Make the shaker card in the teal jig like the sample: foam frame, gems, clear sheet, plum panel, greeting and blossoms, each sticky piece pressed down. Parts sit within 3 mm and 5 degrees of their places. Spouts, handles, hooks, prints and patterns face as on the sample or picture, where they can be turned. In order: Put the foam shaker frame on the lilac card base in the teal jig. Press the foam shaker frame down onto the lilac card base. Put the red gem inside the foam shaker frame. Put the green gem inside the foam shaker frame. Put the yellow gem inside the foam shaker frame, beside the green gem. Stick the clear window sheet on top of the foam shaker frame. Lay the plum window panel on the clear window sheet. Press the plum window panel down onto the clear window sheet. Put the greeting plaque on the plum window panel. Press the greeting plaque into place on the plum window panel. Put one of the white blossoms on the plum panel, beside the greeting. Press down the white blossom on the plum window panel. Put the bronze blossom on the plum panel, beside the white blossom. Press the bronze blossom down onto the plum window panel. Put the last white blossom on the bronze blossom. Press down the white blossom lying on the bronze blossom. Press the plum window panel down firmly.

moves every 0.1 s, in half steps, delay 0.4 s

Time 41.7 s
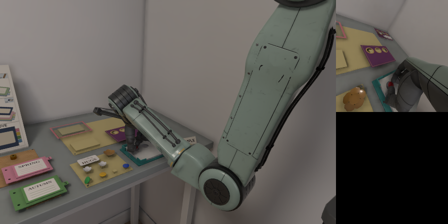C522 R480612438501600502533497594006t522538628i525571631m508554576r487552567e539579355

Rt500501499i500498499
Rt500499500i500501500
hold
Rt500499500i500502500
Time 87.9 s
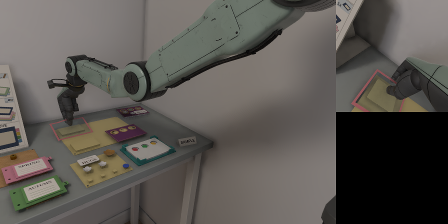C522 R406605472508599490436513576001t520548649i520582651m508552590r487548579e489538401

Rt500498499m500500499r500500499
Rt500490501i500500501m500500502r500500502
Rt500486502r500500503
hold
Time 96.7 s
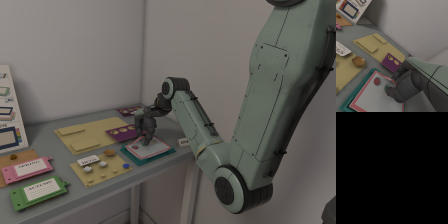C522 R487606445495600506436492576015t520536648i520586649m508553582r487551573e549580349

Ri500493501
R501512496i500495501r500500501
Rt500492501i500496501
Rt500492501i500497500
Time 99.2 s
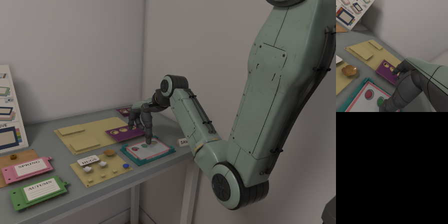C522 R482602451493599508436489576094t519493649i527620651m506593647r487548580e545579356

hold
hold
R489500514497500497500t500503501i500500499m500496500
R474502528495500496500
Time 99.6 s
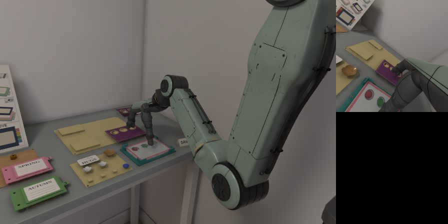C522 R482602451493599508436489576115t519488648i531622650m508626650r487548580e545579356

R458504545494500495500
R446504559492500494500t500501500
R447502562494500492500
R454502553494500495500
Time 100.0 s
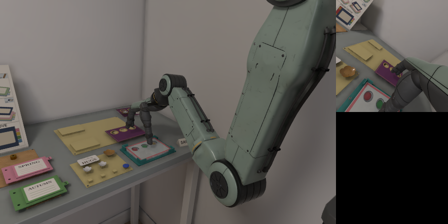C522 R479602454494600506436492576112t519489648i530619651m508623650r487548580e543578360

R467502535497500497500
R479502522
R491500511
hold
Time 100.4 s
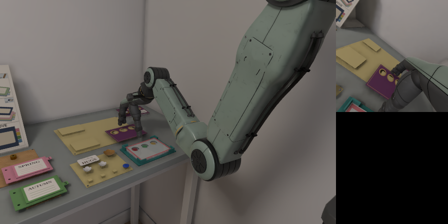C522 R468603467500600500435500576110t519491648i530617652m508622650r487548580e533574376

R500500500
hold
R500502500
R500510500
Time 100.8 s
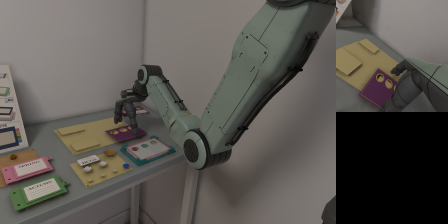C522 R465603470500600500435500576110t519490648i530617652m508622650r487548580e530572380

R501518498
R501520498
R500518500
R500514500
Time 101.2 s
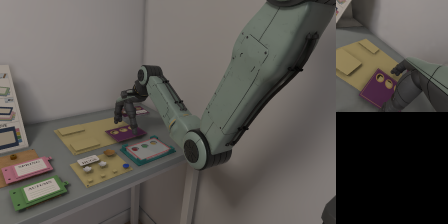C522 R465604470500600500435500576110t519490648i530617652m508622650r487548580e531572379

R500508500
R500504500
hold
hold
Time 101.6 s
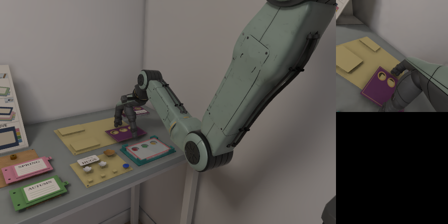C522 R465608470500600500435500576110t519490648i530617652m508622650r487548580e531573378

Ri500506498
Rt500504500i500507498m500498500
Rt500507500m500494500
hold
Rt500506500i500502499m500494500
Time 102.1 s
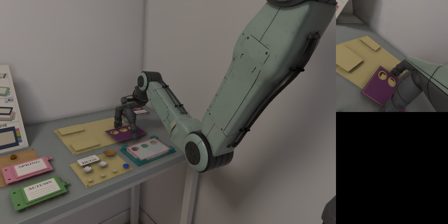C522 R465608470500600500435500576110t519490648i530618651m508622650r487548580e531573378

Rt500507500m501494500
Rt500502501
Rt500505501i501501500m500499501r500500499
Rt500510501i501499500m500497500r500500497
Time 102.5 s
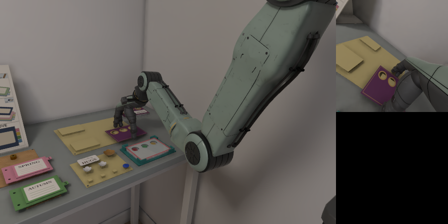C522 R465609470500600500435500576104t520497648i530623650m508616650r487548580e531573378

Rt500512500i500498500m500496500r500500496
Rt500511500i500497500m500495500
Rt500509500i500497500m500495500r500500497
R500502500t500508500i500497500m500495500r500500497
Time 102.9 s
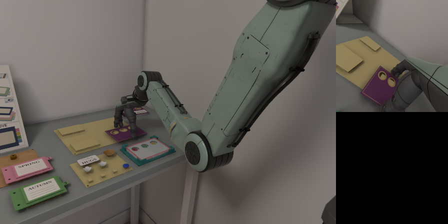C522 R465608470500600500435500576097t519501649i531620651m508613650r487548579e531573378

Rr500500497
Rr500501497
R500500500r500501497
Rr500501497
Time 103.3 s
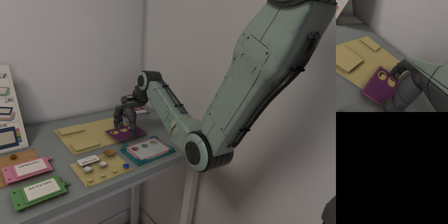C522 R465608470500600500435500576086t519507649i531615651m508610649r487548574e531573378

Rr500501497
hold
hold
Rr500502498
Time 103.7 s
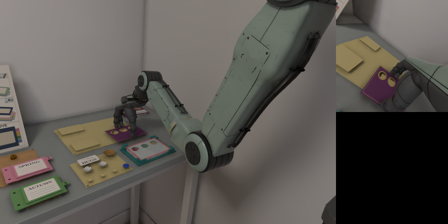C522 R465608469500600500435500576086t519508649i531615651m508611650r487549571e531573378

hold
hold
R504484495
R509472489
R520476475
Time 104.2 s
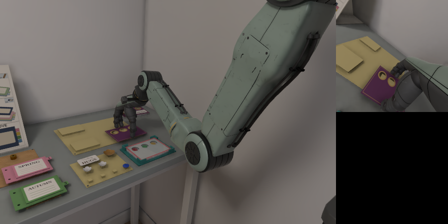C522 R465608470500600500435500576086t519508649i531615651m508611650r487552567e531573378

R536488459
R550496442
R558498432
R562500424
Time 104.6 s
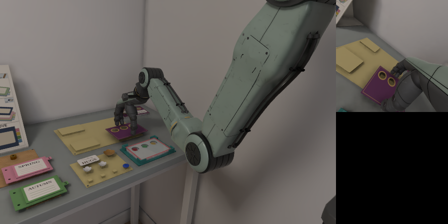C522 R468604467500600500435500576086t519508649i531615651m508611650r487552567e533574376

R562502424
R555502436
R543502450
R525506469
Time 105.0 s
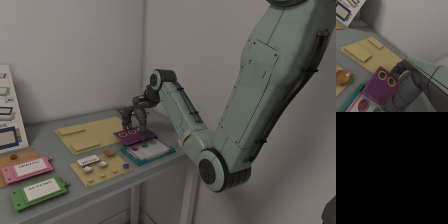C522 R480603452499600501435499576086t519508649i531615651m508611650r487552567e542578362

R513510485
R504508495
hold
hold
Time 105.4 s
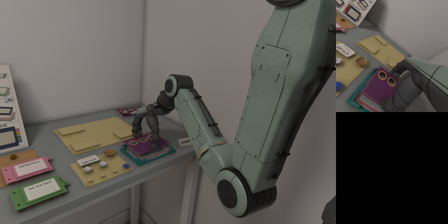C522 R490604441499600501435499576086t519508649i531615651m508611650r487552567e548580350

hold
R503502497
R507506495499500502500
R505508497
R501508498
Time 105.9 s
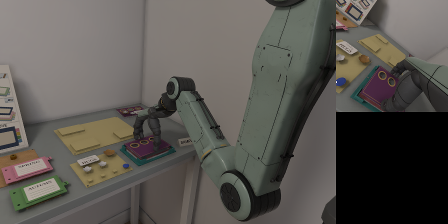C522 R490605441500600500435500576086t519508649i531615651m508611650r487552567e549580349

R499508502
R499508502
R500506500
R500504500
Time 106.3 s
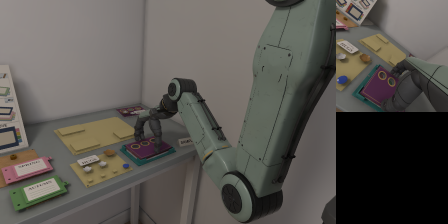C522 R491606440499600500435500576086t519508649i531615651m508611650r487552567e549580348

R500502500
hold
hold
Rt500505500m500496500r500499501
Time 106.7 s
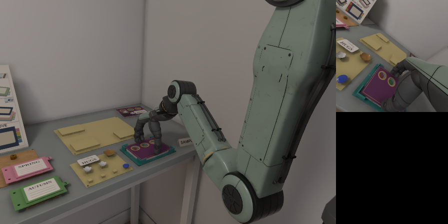C522 R491607440499600500435500576086t519508649i531615651m508611650r487552567e550580347

Rt500499500m500499500r500498505
Rt500492500i500500499m500502500r500497508
Rt500489500m500503500r500499506
Rt500489500m500504500r500499507
Rt500492499r500499506
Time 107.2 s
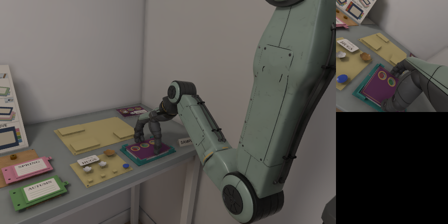C522 R491608440499600500435500576086t519508649i531615651m508611650r487552568e550580347

Rt500498500
Rt500501500
hold
hold
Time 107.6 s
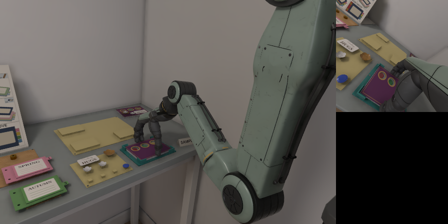C522 R491608440499600500435500576098t519497649i531615650m508615650r487549577e550580347

R500494500t500503500i500497500m500496500
R500490500501500498500t500506500i500493500m500493500
R500492503t500509500i500491500m500490500
R502496504t500510500i500490500m500489500
Rt500504500i500495500m500495500
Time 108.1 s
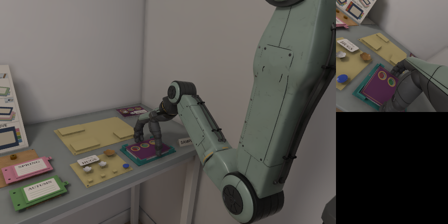C522 R491608440499600500435500576098t519497649i531615650m508615650r487548580e550580347

Rt500504500i500495500m500496500
R500502500t500503500i500498500
R500504500
R500504500t500504500i500498500m500497500r500500499
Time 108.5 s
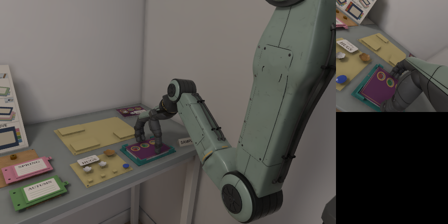C522 R491606440500600500435500576077t519507649i530604650m508603650r487548580e549580348

R500506500t500500499i500499500m500499500r500501500
R500508500t500502500i500498500m500498500r500500499
R500508500t500499500i500501500m500501500r500500501
R501510498
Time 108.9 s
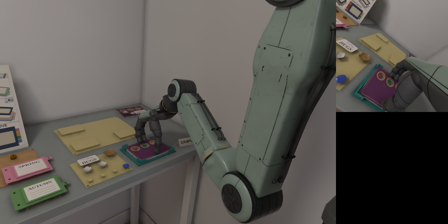C522 R491607441500600500435500576072t519510649i530601650m508601650r487548580e549580348

R501512498
Rm500502500
hold
Rm500502501
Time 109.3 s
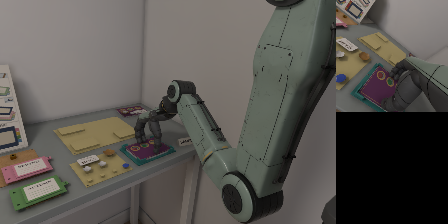C522 R491607441500600501435499576069t519511649i530600650m508600650r487548580e549580348

hold
Ri501501500
Rm500502501
R500510500t500498501i501502500m500504501
R498500499i500502500
R495488496t500498500m500505501
R482480490i499500500
R470480483m500500499
R470488483m500498499
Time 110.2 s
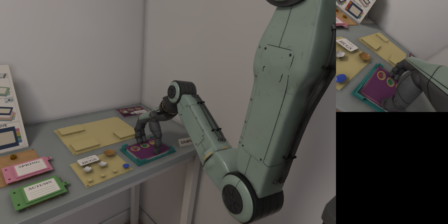C522 R491607441500600500435500576071t519511649i531602650m508601650r487548580e549580348

R479496488
R489500494
hold
R500500500
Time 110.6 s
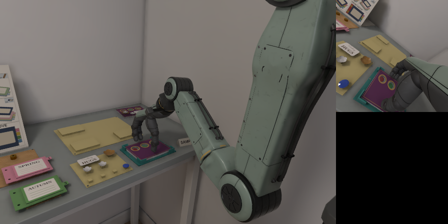C522 R487604438500600500435500576075t519510649i531602650m508604650r487548580e549580349

hold
hold
Rt500498501i499504501m499494499
Rt500491501i496511501m498475488
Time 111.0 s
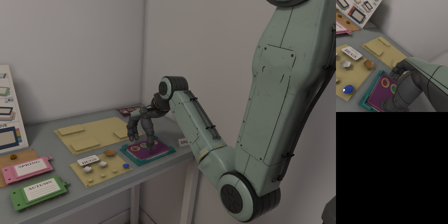C522 R485604437500600500435500576074t519510649i530602650m508603650r487548580e549580349

Rt500483500i493518500m498458467
Rt500481498i492516498m500460449
Ri497510498m499476454
Ri497507498m501491474
Ri497504498
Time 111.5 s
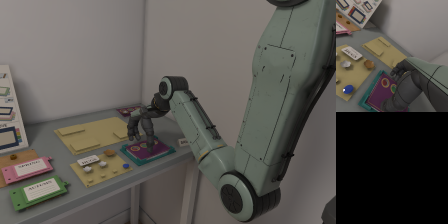C522 R484604437500600500435500576076t519500650i527614651m508576636r487548580e549580349

Rt500499500i496502499m501500497
Ri497502499
hold
Rt501501501i500497501
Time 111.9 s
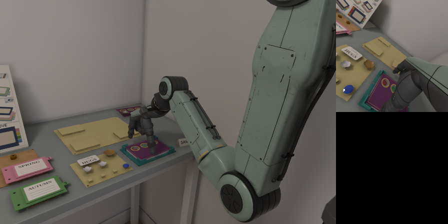C522 R484604437500600500435500576081t519488648i523623649m508553591r487548580e549580349

R496500499t500504501i500493501
R491500495t500508501i500490501
R482502490t500511501i500490500
R475502487t500510501i500490500
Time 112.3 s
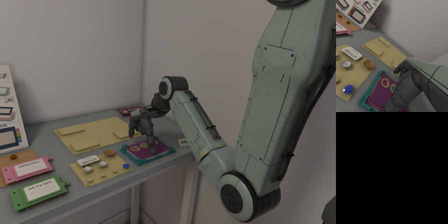C522 R484604437500600500435500576082t519487648i520624649m508553589r487548580e549580349

R470502483t500507500i499490500
R464502481t500505499i500489497
R458504479t500503498i500489491
R455504476502498501500t500506499i501490486
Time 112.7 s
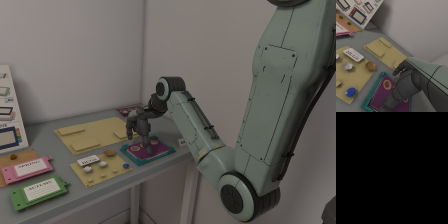C522 R481604435500600500435500576065t519498650i520610650m508553589r487548580e548580349

R453504475t500508500i502491484
R452502474t500508496i501496491
R451502475t500510489i501497495
R452504476t502511482i501497498
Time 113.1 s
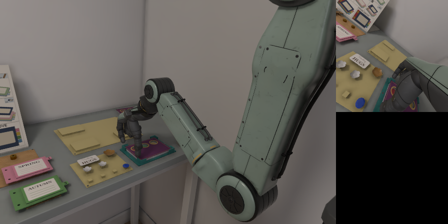C522 R472605430500600501435499576050t520505649i520595641m508553589r487548580e547580350

R453504475500500503500t502511484
R455504476t500505497r500500499
R458502476t500505501i501493498m500500498r500500497
R461502478t501500497i499500500m500499500r500500499
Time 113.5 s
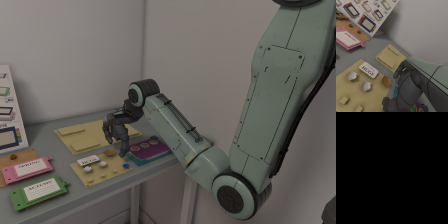C522 R461605425500600501435499576033t520518638i522589631m508553589r487548580e545579351

R466504482t501501495i499501501r500500501
R471504484t500499497m500500501
R475502487t499501501i500496499m500500499r500500499
R478502489502500501500t500501500i500501500m500501500r500499500
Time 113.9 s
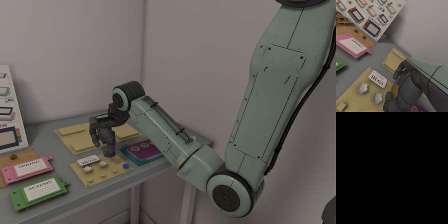C522 R452606419499600502435498576024t521525632i523583629m508553588r487549578e542579352

R484508492i500501500m500500501r500500501
R489514494r500500501
R497512497
R500510500
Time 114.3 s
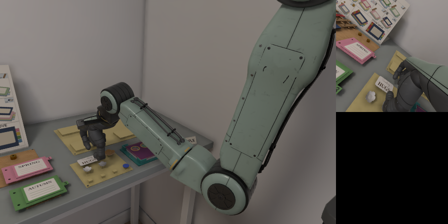C522 R446607416499600502435498576024t521525630i523584630m508552589r487548579e539579353

hold
hold
hold
R500508500
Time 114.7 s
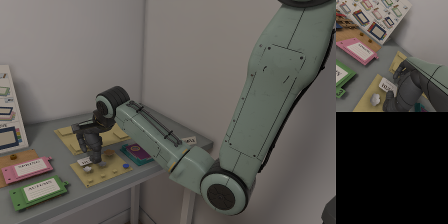C522 R444609416498600502435497576025t522526629i522587630m508552590r487548580e539579353

R501516498
R501516498
R500512500
hold
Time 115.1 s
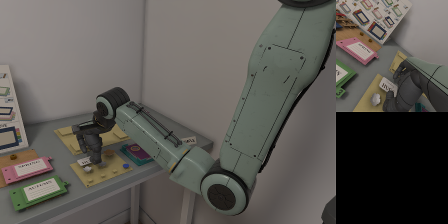C522 R444611416498600502435497576025t522526629i522587630m508552590r487548580e539579353

hold
hold
Rt500504500i500497500
Rt500505500i500495500
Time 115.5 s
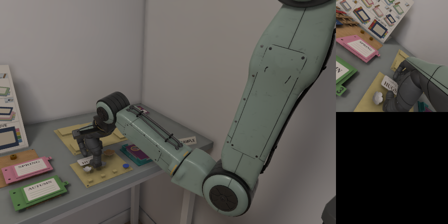C522 R444613416498600502435497576025t522526629i522587630m508552590r487548580e540579352

hold
Rt500503500i500495500
Ri500495500
Rt500500499i500495500
Rt500498499i500499499
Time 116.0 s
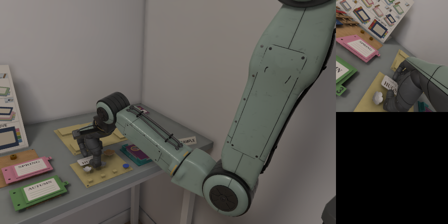C522 R444613416498600502435497576018t522530629i523582630m508552590r487548580e540579352

Rt501501499i501498499m500500498r500500498
Rt501504498i501497498m500499496r500500496
Rt500503499
Rt500504499i501494498m500500496r500500496
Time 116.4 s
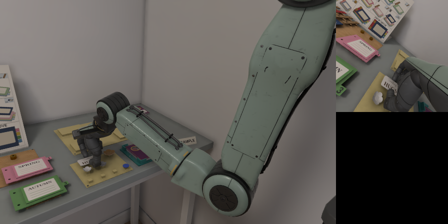C522 R444613416498600502435497576017t522530629i523579631m508552590r487548580e540579352

Rm500500496r500500497
Rm500500496r500500497
Rm500500496r500501497
hold
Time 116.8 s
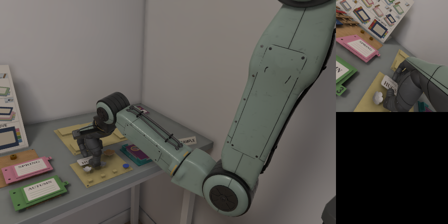C522 R444613416498600502435497576015t523531629i524579630m508552586r487548576e540579352

R503492503t499504498m500501497r500501497
R507478504
R521472509
R542480519m500501498r500501499
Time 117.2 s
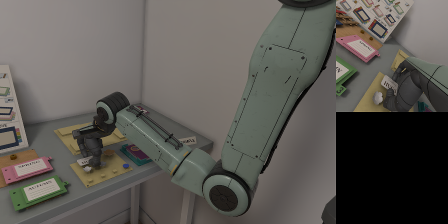C522 R444613416498600502435497576015t523531629i524579631m508552581r487549572e540579352

R562490528
R576496534
R588500538
R595500542
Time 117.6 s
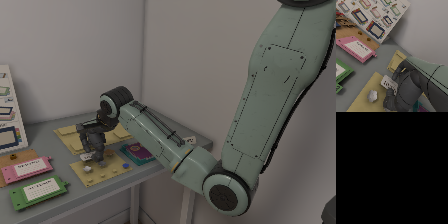C522 R449608418498600502435497576016t523532629i524579631m508553578r487550570e542579352

R598500544
R600500545
R598502544
R594500543
